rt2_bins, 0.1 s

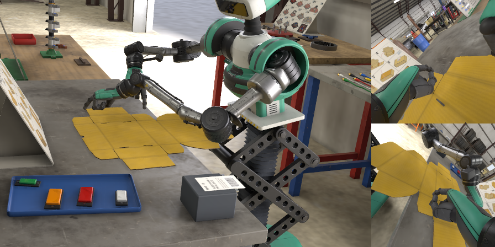R 433 -186 45, 2 9 -100, 15 98 9, 0, tips 33 78 94, 29 109 121, 5 40 64, -10 38 59, -22 38 54. L 604 -111 28, 23 -14 -96, -80 53 -27, 0, tips 33 -78 95, 29 -110 121, 5 -40 64, -10 -37 59, -22 -38 54. Base. Camera 1019 1712 688, -36 -87 -34, -93 35 9

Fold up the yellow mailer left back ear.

0 128 128 128 128 128 128 255 128 125 131 128 128 128 128 128 128 128 128 128 128 128 128 128 128 128 128 128 128 255 128 128 128 128 128 128 128 128 128 128 128 128 128 128 128 128 128 128
